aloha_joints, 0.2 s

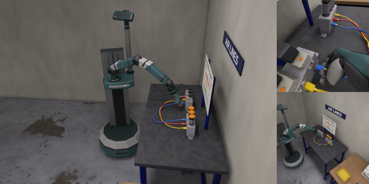R joints -53 56 67 30 86, 476 616 46, -28 63 -72, 84 -21 -51, 3, tips 16 32 108, 19 56 110, 6 45 62. Torso joints 620. Base. Camera 2039 146 1190, -85 4 -53, 8 100 -5
[-0.931, 0.970, 1.163, 0.516, 1.505, 0.04, 0.016, 0.032, 0.108, 0.019, 0.056, 0.110, 0.006, 0.045, 0.062, 0.620, 0.000, 0.000, 0.000]

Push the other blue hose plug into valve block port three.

[-0.937, 0.983, 1.134, 0.533, 1.502, 0.00, 0.019, 0.052, 0.094, 0.024, 0.030, 0.088, 0.006, 0.045, 0.062, 0.620, 0.000, 0.000, 0.001]
